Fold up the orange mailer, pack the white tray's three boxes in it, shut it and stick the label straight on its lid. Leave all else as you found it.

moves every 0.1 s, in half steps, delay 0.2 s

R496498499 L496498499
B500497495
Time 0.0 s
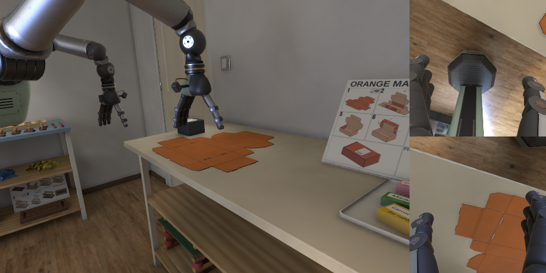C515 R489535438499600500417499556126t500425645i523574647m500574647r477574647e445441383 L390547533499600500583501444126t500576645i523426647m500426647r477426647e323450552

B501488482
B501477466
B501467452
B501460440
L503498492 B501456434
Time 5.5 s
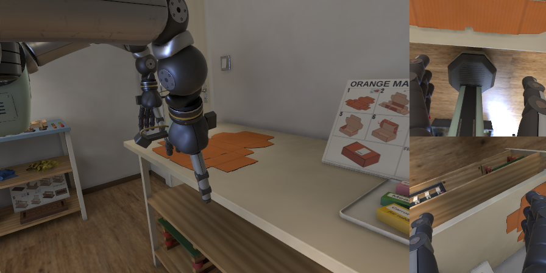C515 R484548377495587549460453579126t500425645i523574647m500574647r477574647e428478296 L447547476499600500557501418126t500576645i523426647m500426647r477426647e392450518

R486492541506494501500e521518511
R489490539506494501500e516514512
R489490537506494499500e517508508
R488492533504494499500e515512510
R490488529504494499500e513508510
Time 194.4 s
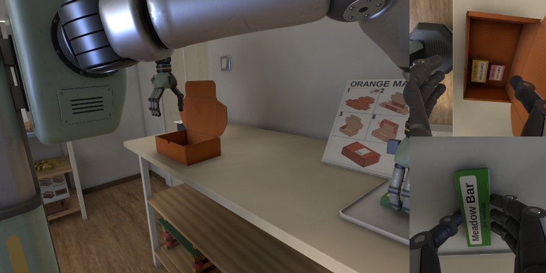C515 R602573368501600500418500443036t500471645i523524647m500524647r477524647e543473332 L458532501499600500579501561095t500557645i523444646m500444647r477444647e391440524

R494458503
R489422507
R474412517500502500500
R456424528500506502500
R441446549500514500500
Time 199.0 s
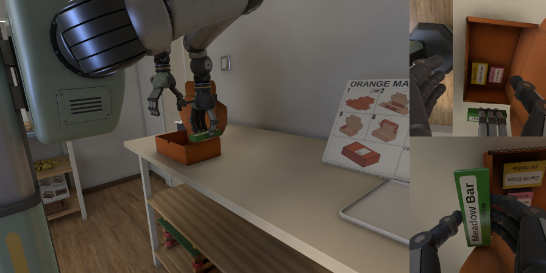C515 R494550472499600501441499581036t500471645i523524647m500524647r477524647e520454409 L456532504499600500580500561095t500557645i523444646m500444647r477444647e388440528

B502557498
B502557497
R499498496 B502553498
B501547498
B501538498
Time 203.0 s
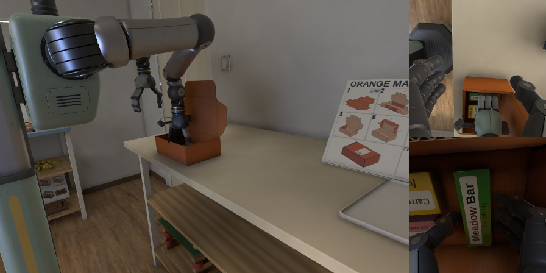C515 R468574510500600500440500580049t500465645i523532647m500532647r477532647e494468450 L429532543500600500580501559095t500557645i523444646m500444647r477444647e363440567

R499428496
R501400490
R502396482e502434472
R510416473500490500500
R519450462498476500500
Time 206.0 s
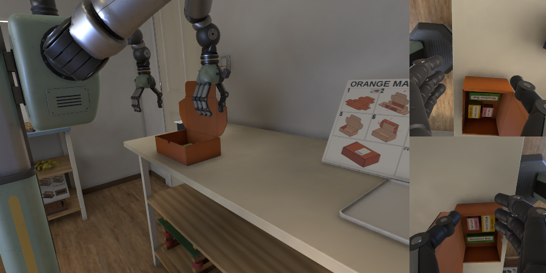C515 R501529459500600501420500440049t500466645i523532647m500532647r477532647e502436387 L430532543499600500580500559095t500557645i523444646m500444647r477444647e363441567

hold
B499500500
B491500500
B476499500
B461498500
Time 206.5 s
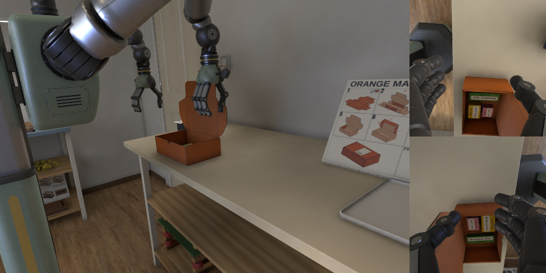C515 R501529459499600500420500440049t500466645i523532647m500532647r477532647e501436387 L429533542499600500580501559095t500557645i523444646m500444647r477444647e362441566

B452497501
B449497501
B453497500
B465498500
B482499500
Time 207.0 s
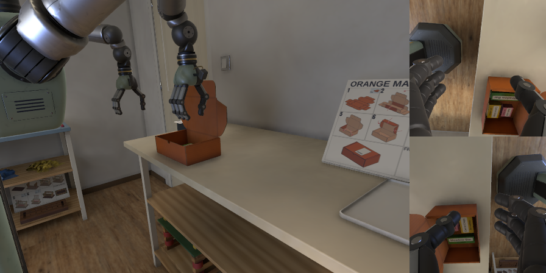C515 R482528443500600501420501440049t500466645i523532647m500532647r477532647e486436374 L410532527500600500580500560095t500557645i523444646m500444647r477444647e346440553

hold
hold
hold
hold
hold
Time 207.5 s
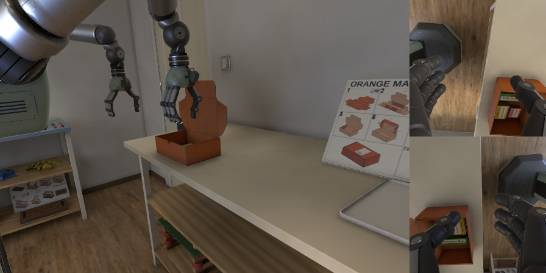C515 R479529441499600500420500440049t500466645i523532647m500532647r477532647e479436369 L407533524499600500580501560095t500557645i523444646m500444647r477444647e340441547

hold
hold
hold
hold
hold
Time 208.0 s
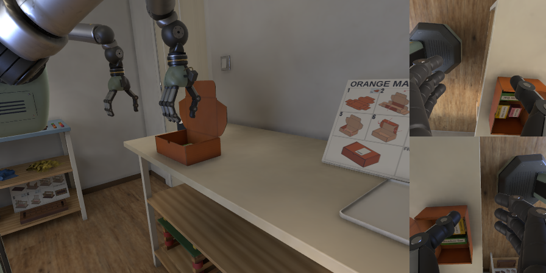C515 R478529440500600500420500440049t500466645i523532647m500532647r477532647e479436368 L406532523500600500580500560095t500557645i523444646m500444647r477444647e339441547

R516474516509500507500t500504500i500496500m500496500r500496500 L527474510491500493500t500495500i500504500m500504500r500503500
R536452535518500515500t500505500i500494500m500494500r500494500 L560452520482500485500t500492500i500507500m500507500r500507500
R545446542522502517500t500505500 L573446526476500485500t500489500i500510500m500510500r500510500
R544448544524502517500t500505500i500494500m500494500r500494500 L573448528476500485500t500490500i500511500m500511500r500511500
R542446544524500517500t500505500 L571446528478500483500i500512500m500512500r500512500
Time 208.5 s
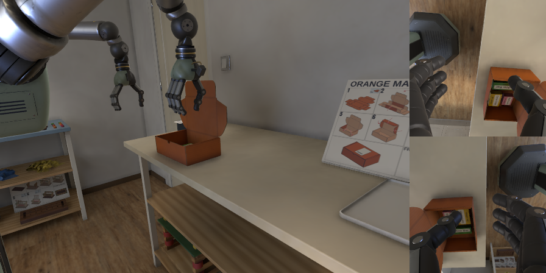C515 R483522445493599509420499441042t500469645i523528647m500528647r477528647e479437366 L415526526506599491580501560086t500553645i523449646m500449646r477448647e338441547

R540446544522500517500t500502500i500499500m500499500r500499500 L569446524478500483500t500495500i500512500m500512500r500512500e523496495
R540448544522500517500t500508498i500495499m500495499r500496499 L569446524478500485500t500495500i500512500m500512500r500512500e531494494
R540450544522502515500t500501500i500499500m500499500r500499500 L571448526478500483500t500494500i500512500m500512500r500512500e539500495
R540460550522502515500t500503499i500497499m500497499r500498499 L573454524476500483500t500492500i500512500m500512500r500512500
R537472557522500517500t500500501i500501500m500501500r500501500 L576458522476500483500t500490500i500510500m500506500r500510500
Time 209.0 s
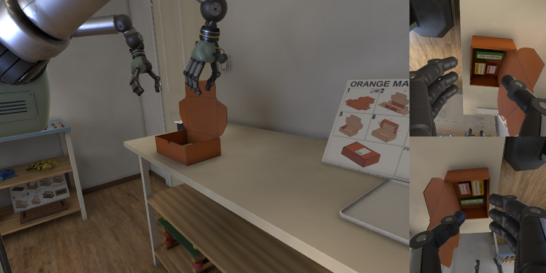C515 R496507460475592532419498441029t500476644i523522647m500522647r477523646e481439367 L437510534522592467581502559058t500543645i523467647m500467647r477467647e345441547

R536484565524500517500r500501500 L580472517478500483500t500489500i500505500m500505500r500505500
R533492571524502517500r500501500 L587484512478500483500t500488500i500503500m500504500r500504500
R531498573522502517500 L590494508476500483500t500498500i500501500m500501500r500501500
R526502574522502517500 L590500504476500485500t500493498i500506499m500505499r500506499
R508518564516502512500 L576516490484500488500t500499500i500501500m500501500r500501500
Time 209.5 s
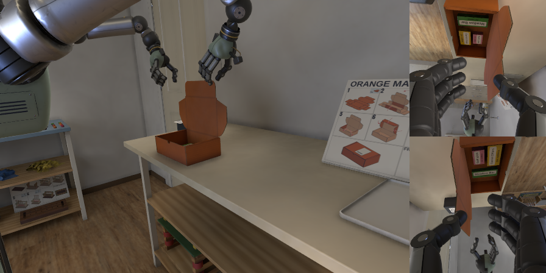C515 R505502477462579548419497441030t500475645i523523647m500523646r477523646e484444377 L459503538533580450581503558038t500531645i523476646m500476647r477476647e358444545

R489532551511502506500 L558530474491498491500t500495500
R479534537 L535534466
R474530529502500500500 L519532466498498498500t500494498i500503499m500503499r500503499
R482518516 L507518481t500485495i500508498m500509498r500508498
L501506494t500499500i500499500m500500501r500499500
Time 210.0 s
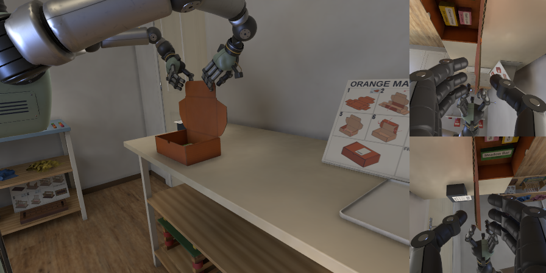C515 R505509492457571556419497442030t500475645i523523647m500523647r477523646e487454387 L476510534539571442581503558032t500526645i523478646m500477646r477478647e372454544

Lt500502502m500497501
Lm500495501
hold
hold
R496498497 L496500497
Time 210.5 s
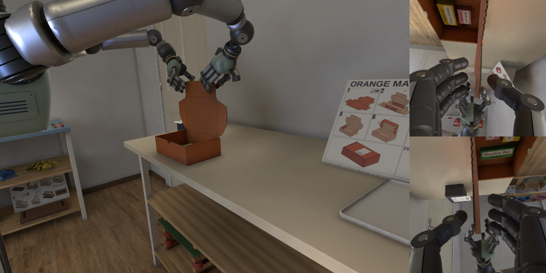C515 R504511494457571556419497441030t500475645i523523647m500523647r477523646e487456388 L477512532540571442581503559029t500524645i523477646m500477647r477478646e372456544

hold
R496498497 L497498496
hold
hold
hold
R496500499t500504500i500497500m500497500r500497500 L498500498t500496500i500502500m500503500r500503500
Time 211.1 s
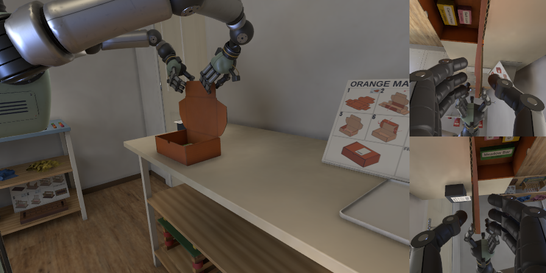C515 R503510493457571556419497441030t500475645i523523647m500523647r477523646e487456387 L477512532540571442581503559030t500524645i523477646m500477647r477477646e372456545

R496502501t500506500i500495500m500495500r500496500 Lt500495500i500504500m500505500r500504500
R496502501 L498502498t500495500r500505500
R496502501t500506500i500495500m500495500r500496500 L499502496t500495500i500504500m500505500r500504500
R496502501t500506500i500495500m500495500r500496500 Lt500495500i500504500m500505500r500504500
R494502499500500498500t500506500i500495500m500495500r500496500 L499500496502500498500t500495500i500504500m500505500r500504500
R493502495510500487500t500506500i500495500m500495500r500496500 L495502495510500487500t500495500i500504500m500505500r500504500
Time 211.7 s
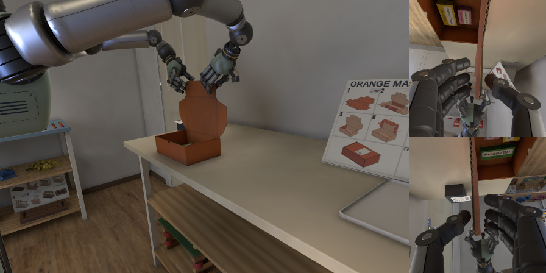C515 R503511494457571556419497441017t500483645i523517647m500517647r477518646e487457388 L477512532540571442581503559017t500518645i523482646m500483647r477483646e372457545

R491502493518500474500t500506500i500495500m500495500r500496500e509510445 L491502493518500474500t500495500i500504500m500505500r500505500
R489500490522500471500t500506500i500495500m500495500r500496500e507508436 L487500492520500470500t500495500i500504500m500505500r500505500
R489498492522500469500t500506500i500495500m500495500r500496500e504512440 L487500492522500469500t500495500i500504500m500505500r500505500
R489502490522502469500t500503500i500495500m500495500r500496501 L487504492522500469500t500495500i500504500m500505500r500505500
R489502490522500469500t500500499i500499499m500495500r500496500 L489502490522500469500t500495500i500501500m500505500r500505500
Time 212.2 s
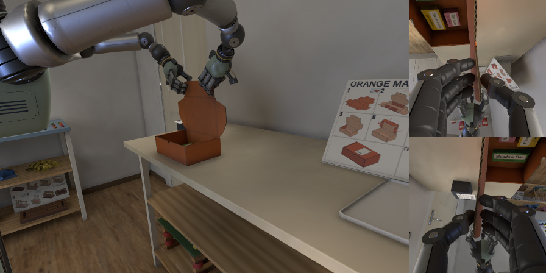C515 R501512493469569565421519442004t500489645i523511647m500511647r477513646e489458377 L476513531552570451580481557005t500512645i523487646m500489647r477489646e362460550

R487504490522500471500m500495500r500495500 L487502490522500469500t500500499i500499500m500505500r500505500e448516515
R487506490522500471500r500494500 L485506490522500469500t500494497i500503499m500503499r500502499
R487508490522500469500m500500499 L485508490520500468500t500482491i500510497m500508496r500506497
R487510490522500469500t500509497i500496499m500497499r500498499 L485508490520500470500t500472484i500515494m500512494r500510494
R489510490522500469500t500519491i500491497m500492496r500494496 L487510492522500471500t500469481i500516493m500513493r500511494
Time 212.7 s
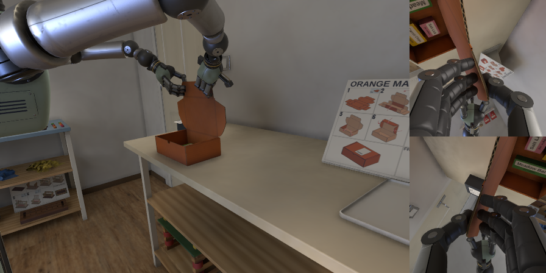C515 R499513491489560579431553450002t500486646i523512647m500506647r477507647e489463361 L473514528572560465568446549001t500512646i523487647m500493647r477495646e345465555

R491512491522500469500t500528485i500485494m500486494r500490494 L489514492522500469500t500471482i500517493m500514493
R491514491520500468500t500529483i500483493m500484492r500489494 L489514494522500469500t500472483
R493516491520500468500m500483492r500492496 L488516496522500469500
R493518491522500469500 L490516497524500469500
R493518491522500469500 L490518497524500469500
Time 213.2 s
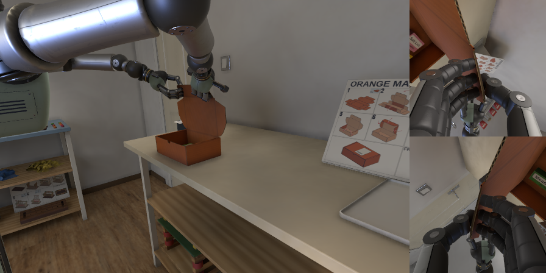C515 R496515490504543590451579464000t500490645i523510646m500506647r477501644e487471350 L470516526587543475549421536000t500509645i523489646m500493646r477498643e334473557

R495520491520500468500m500483492e498534488 L492520499522498469500e486532500
R497522494522500469500e501534496 L494520499522498469500
R497522494522500469500e500540500 L494520501522500469500e498524500
R499524494520500468500 L496522501522500471500
R499524494520500468500 L497522504524498469500i500512495r500511495e508550497
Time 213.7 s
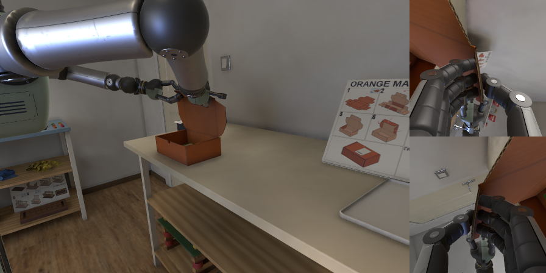C515 R494519488514518597479597486000t500490645i523508646m500505647r477502644e486482346 L468520525597517482520403515000t500509645i523490646m500493646r477497644e329483557

R499524496522500469500i500488494r500491495 L497524504522498469500
R501526496522502469500 L497522504522498469500
R501526496523502467500 L499524504522498469500
R502526498520500468500 L501522506522498469500
R502524498520500470500 L501522506522498473500
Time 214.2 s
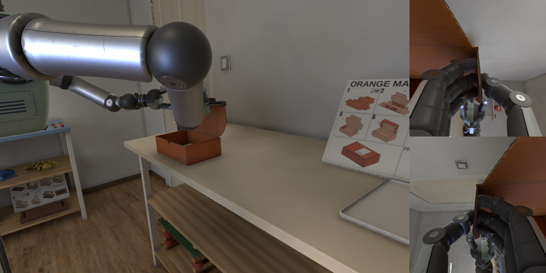C515 R493522488516494599506600505000t500490645i523508646m500505647r477503644e487492349 L468523524598494483494400496000t500509645i523491646m500494646r477496644e331493556

R502518498513500482500i500490495r500489494 L499516504515498482500
Li500510496m500514493r500513494
R499506496
hold
Rt500522488i500493497m500486493r500490495 L499504504498500502500t500478488i500507497m500511495r500512495
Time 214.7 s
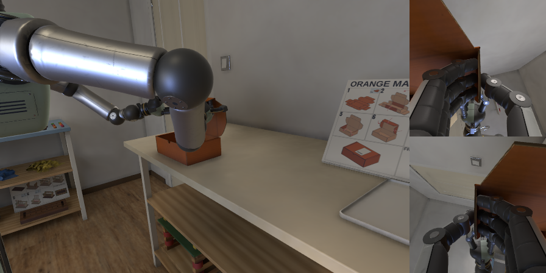C515 R494525488514480597522596516000t500490645i523507645m500505647r477504644e487500354 L468526524596480482477404483000t500509645i523492646m500494646r477495644e337502554

R501502496495500505500t500509496i500497499m500495498r500496498 L499500504493500507500t500491496i500503499m500504498r500505498
R501500496490500513500t500499500i500501500m500501500r500501500 L497496504490498513500t500501500i500499500m500499500r500500501
R499496494488500516500 L496494503488498516500r500499500
R499494494487500518500i500501500m500501500r500501500 L496492503487500518500t500500499i500499500m500499500
R499492496487500518500t500501499i500502500m500502500r500502500 L498490502487500518500t500499499i500498500m500499500r500499499
